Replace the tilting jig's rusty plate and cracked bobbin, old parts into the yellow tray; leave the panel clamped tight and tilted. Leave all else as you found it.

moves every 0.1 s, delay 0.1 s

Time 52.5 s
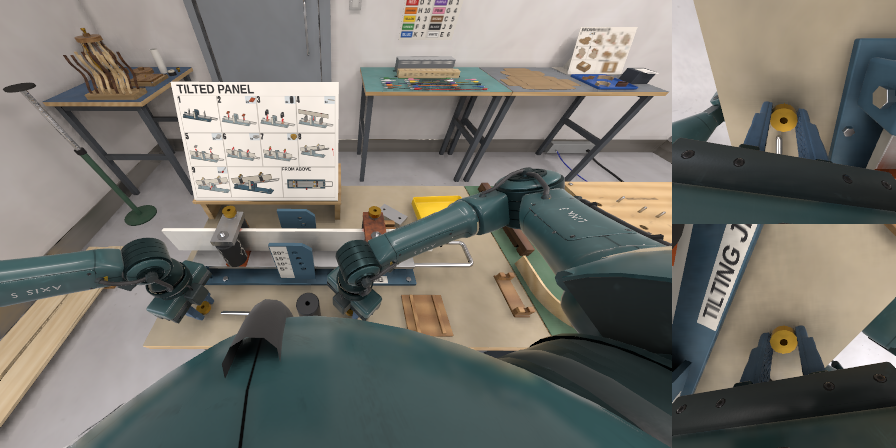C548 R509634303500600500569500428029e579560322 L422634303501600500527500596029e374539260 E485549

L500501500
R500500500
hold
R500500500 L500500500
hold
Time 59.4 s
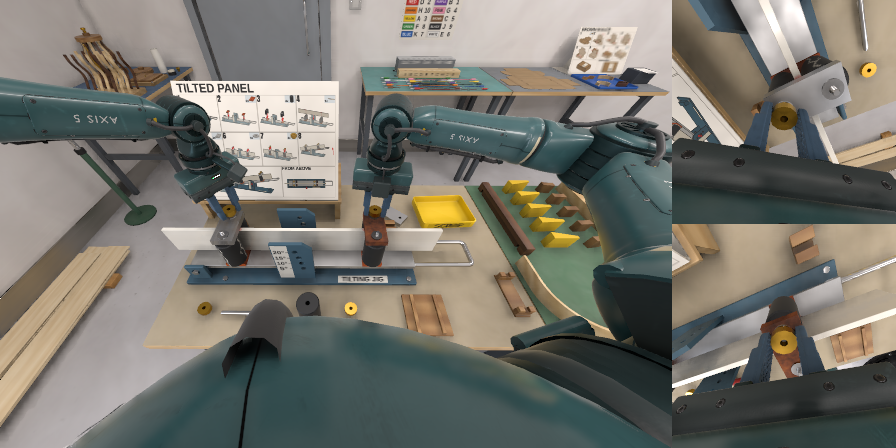C548 R523592345500600499600500506028e594540320 L438593345500600500454499411028e402509285 E485549

R500500500501440500500 L501500500500441499500e498503500
R500500500501444500510 L501500500500444499510
R500500500501466500509 L501500500501465499509
R500500500501488500500
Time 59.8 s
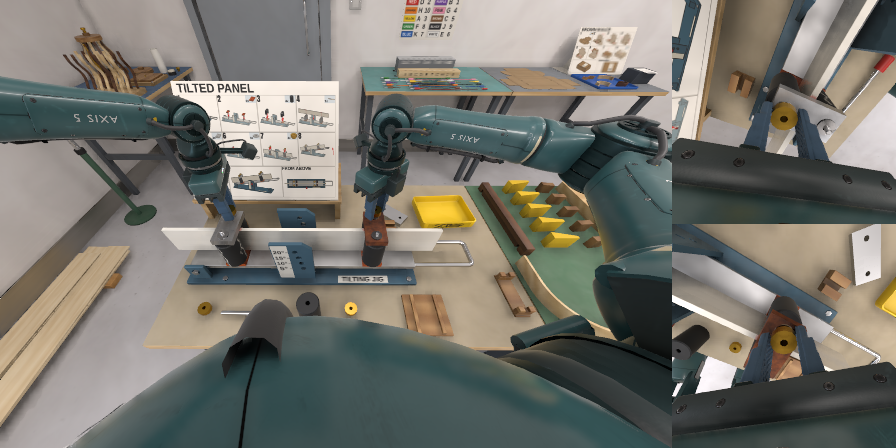C548 R523592345500600500563500578034e594540320 L438593345500600500534500406037e402508285 E485549

L499500500500498500500
R500500500500504500500 L500500500500504500500
R500500500500525500500 L500500500500525500500
R500500500500547500500 L500500500500548500500
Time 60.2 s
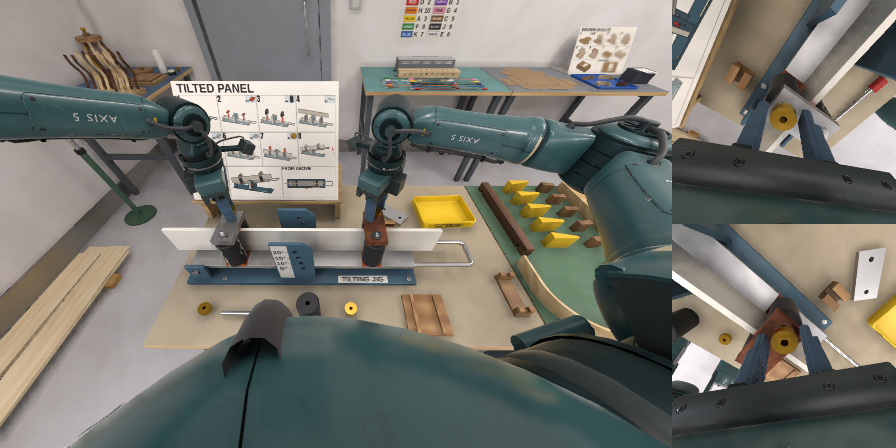C548 R523592345500600500565500576037e594540320 L438593345500600500532500405037e402509285 E485549

R500500500499558500500 L499500500500558501500
R500500500499559501500e500499500 L500500500500559501500
R500500500500560501500 L500500500500560501500
R500500500500559500500 L500500500500559500500
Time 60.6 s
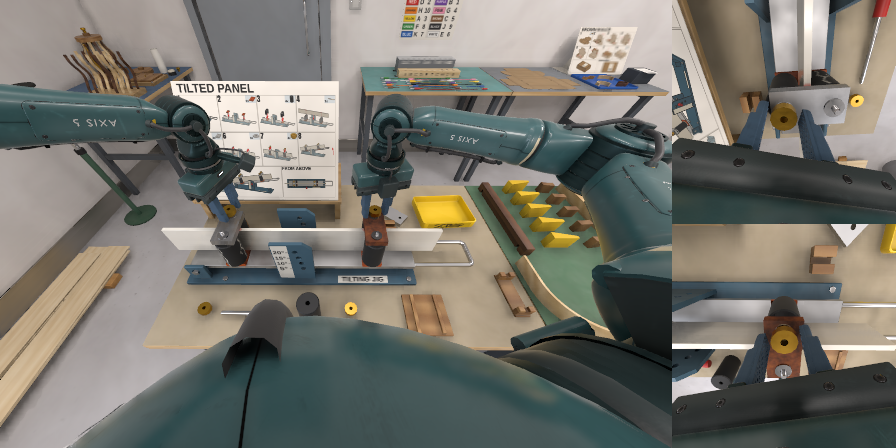C548 R523592345500600500600500501037e594540320 L438593345500600500449500414037e399513285 E485549

R500500500500560500500 L500500500500559500500
R500500500500560501500 L500500501500559500500e498505500
R500500500500560501500 L500500500500560501500
R500500500499560501500 L500500500500560501500
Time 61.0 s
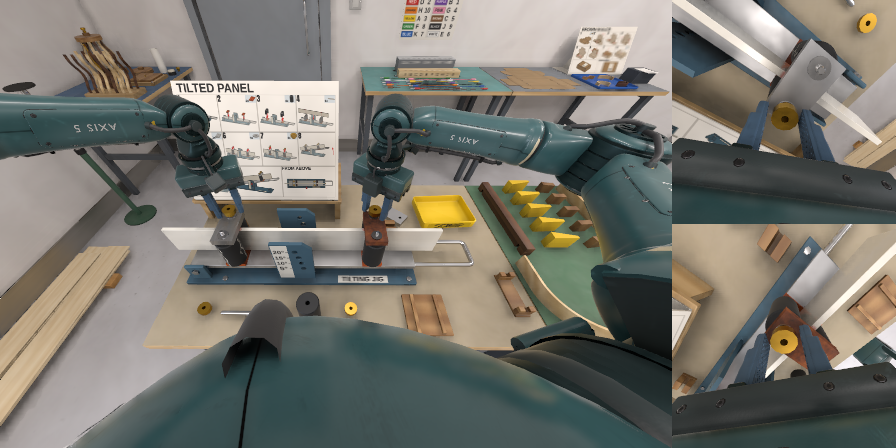C548 R523592345500600500563500422037e594541320 L438593345500600500401500485037e398516285 E485549

R500500500499559500500e500500500 L499500500500559500500
R500500500500558500500 L499500500500559500500
R500500500500559500500 L500501500500560500500
R500501499500560501500 L501501500500559501500
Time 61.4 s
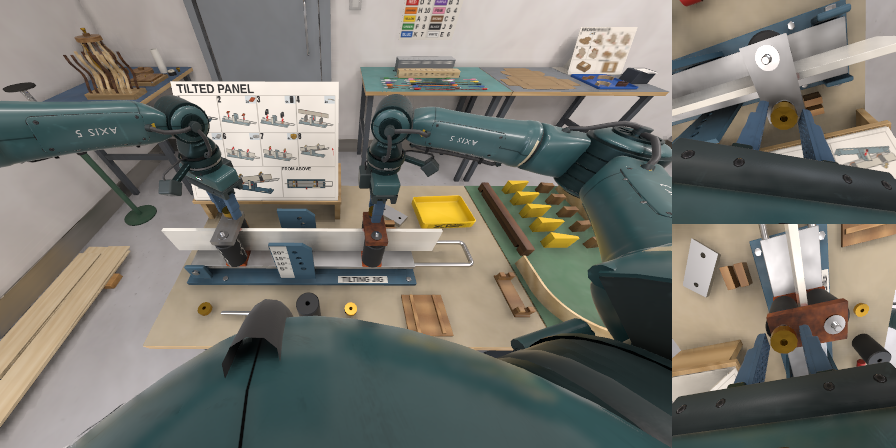C548 R523593345500600500479500402037e593542320 L438593345500600500427500568037e396520285 E485549

R500500500500560501500e500499500 L500500500500559501500
R500500500499559501500 L500499500500559500500
R500499500499559500500 L499500500500559500500e499503500
R500500500500559500500 L500500500500559500500
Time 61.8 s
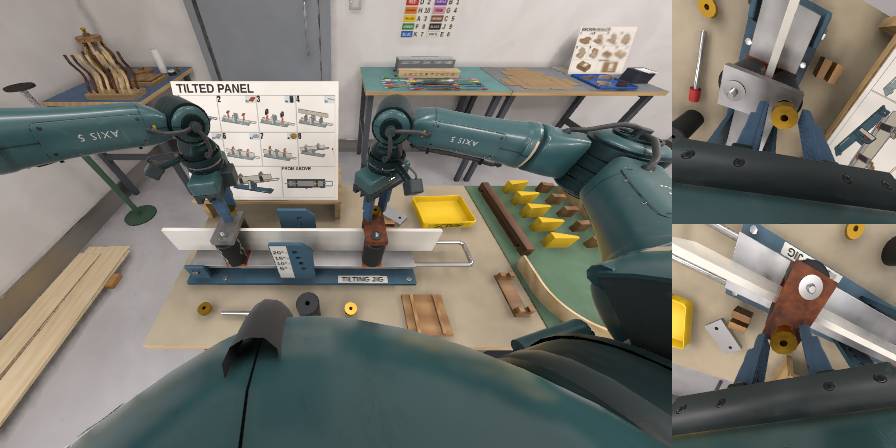C548 R523593345500600500410499456037e594542320 L438593345500600500508500600037e396522285 E485549

R500500501500559500500 L500500500500559501500
R500500500500560501500 L500500500500560501500
R500500500500559501500 L500500500500559500500
R500500500499560500500 L500500500500560500500e500503501
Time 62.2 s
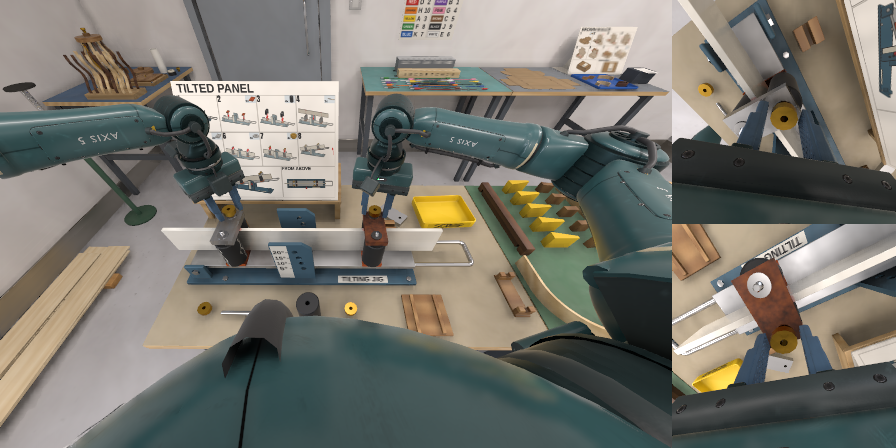C548 R523592345500600500409499542037e594544319 L438593345500600500583500556037e395524284 E485549

R500500500499560500500e499498501 L500501500500560501500
R500500500500555500481 L500500500500555501481
R500500500500535500500 L501500500500535500500
L500500500500512500500
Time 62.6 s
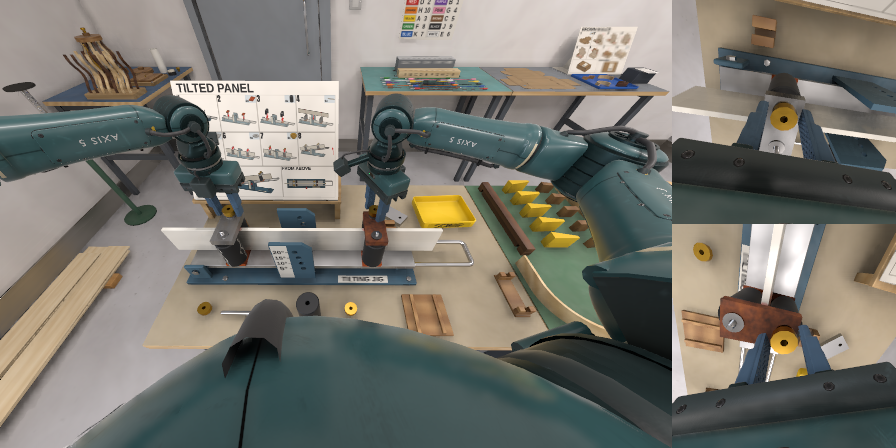C548 R523592345500600500470500595029e593543320 L438593345500600500597500477031e395525284 E485549

hold
R500500500500496500500 L500500500500496500500
R500500500500475500500 L500500500500475500500
R500500500500452500500 L500500500500453500500
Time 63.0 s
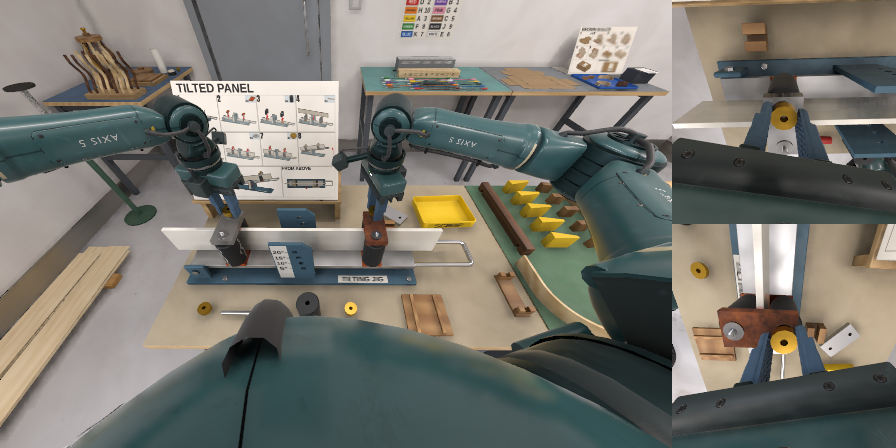C548 R523592345500600500467500594028e593543320 L438593345500600500598500480029e395525284 E485549

R500500500500442500500 L500500500500442500500e502495501
R500500500500441500500 L500500500500441499500
R500500500501441499500 L500500500500441499500
R500500500501441499500 L500500500500440499500e502492500
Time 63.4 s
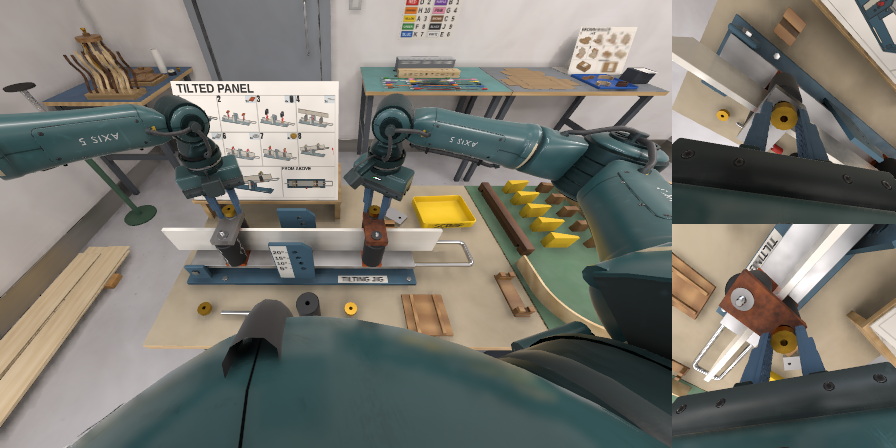C548 R523592345500600500407500537028e593543320 L438593345500600500580500560028e395524285 E485549

R500500500500440500500 L500500500500440499500
R500500500500440499500 L501500500500440499500
R500500500501441499500 L501500500501441500500
R500500500501441500500e501494500 L500500500501441500500
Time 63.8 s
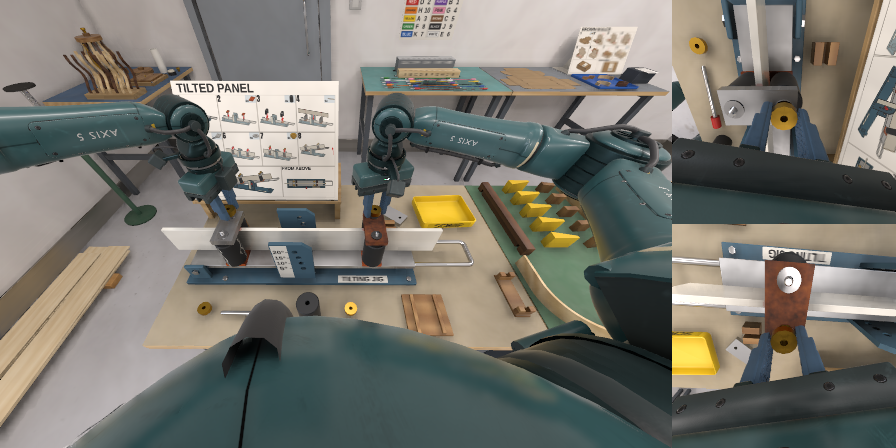C548 R523592345500600500413500451028e594543320 L438593345500600500502500600028e396521285 E485549

R500500500501440500500 L501500500501440499500
R500500500501440499500 L501500500501440499500
R500500500501441499500 L501500500500441500500e503492500
R500500500501441499500 L501500500500441500500
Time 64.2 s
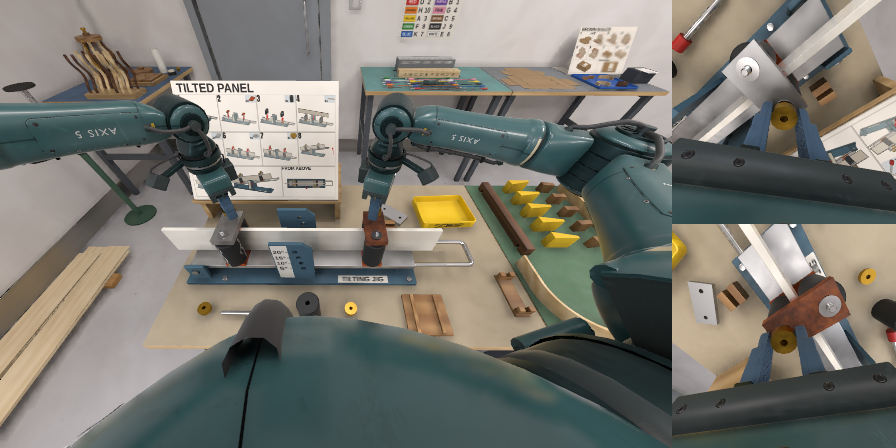C548 R523592345500600500484500401028e594541320 L438593345500600500423500564028e397518285 E485549

R500500500501441500500 L501500500500441499500
R500500500501440500500 L501500500500441499500
R500500500501441500500 L501500500500441499500e504492501
R500500500501440500500 L501500500500440499500
